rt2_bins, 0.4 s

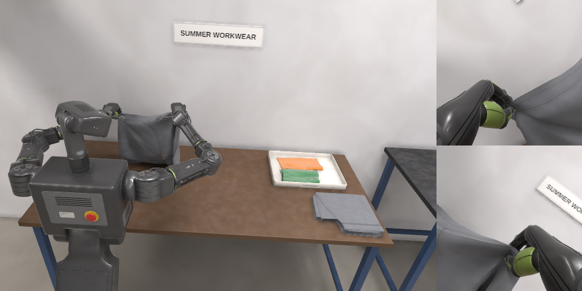R 706 -213 372, 64 13 -76, 74 17 65, 0, tips 15 46 120, 16 61 125, 3 58 124, -13 54 121, -28 56 109. L 719 101 345, 64 -4 -76, -77 1 -64, 0, tips 20 -50 120, 22 -60 127, 4 -50 123, -12 -50 121, -27 -52 110. Base. Camera -865 -460 1154, 85 0 -52, 3 -100 5

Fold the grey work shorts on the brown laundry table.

0 131 124 126 129 129 128 255 128 128 128 128 128 128 128 128 128 128 128 128 128 128 128 131 124 126 129 129 128 255 128 128 128 128 128 128 128 128 128 128 128 128 128 128 128 130 127 128
